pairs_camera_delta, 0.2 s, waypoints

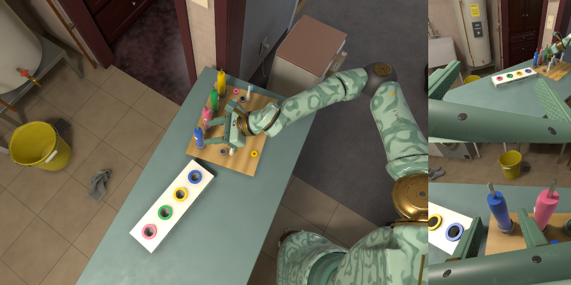R -13 -31 861, -79 14 60, 11 -93 36, 51. L 39 515 415, -51 -77 39, 84 -35 41, 110. Base. Camera 1781, -3 -36 -93

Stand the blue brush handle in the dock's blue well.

R: position x=-23 y=+5 z=+17 rotation rx=+0.2 ry=+0.0 rz=+0.3 | L: position x=+0 y=+0 z=+0 | base forward=+0 left=+1 turn_left=+0.0
